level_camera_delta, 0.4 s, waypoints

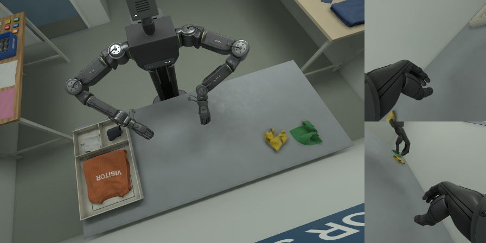R -276 986 297, 33 93 -17, 82 -37 -44, 41, tips 13 12 105, 18 65 105, 4 66 106, -10 66 102, -24 67 92. L 60 985 367, 3 97 -24, -12 24 96, 12, tips 13 -27 104, 18 -52 106, 4 -51 105, -11 -52 102, -23 -54 92. Base. Camera 1187, -6 93 35, 100 7 0

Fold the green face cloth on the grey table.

R500500500500500500501t500499499i500500500m500500500r500500500l500500500 L500500500500500500501t500500500i500500500m500500500r500500500l500500500 B511568501
